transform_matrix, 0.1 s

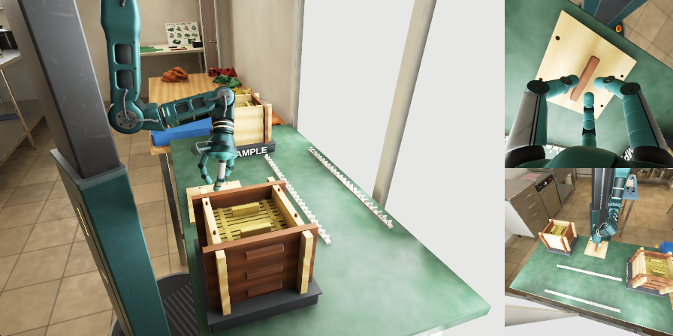R 170 -126 69, -21 10 -97, 48 88 -1, 25, tips 0 -27 152, 16 9 152, -16 9 152. Base. Camera -263 -769 562, 58 64 -50, 73 -68 -2
matrix: -0.851 0.479 -0.213 0.170 0.468 0.877 0.105 -0.126 0.237 -0.011 -0.971 0.069; gripper: 0.025; thumb: 0.000 -0.027 0.152; index: 0.016 0.009 0.152; middle: -0.016 0.009 0.152
base: 0.000 0.000 0.000

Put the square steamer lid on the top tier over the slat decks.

matrix: -0.852 0.481 -0.206 0.170 0.468 0.877 0.112 -0.124 0.234 -0.001 -0.972 0.067; thumb: 0.000 -0.026 0.152; index: 0.016 0.009 0.151; middle: -0.015 0.009 0.152
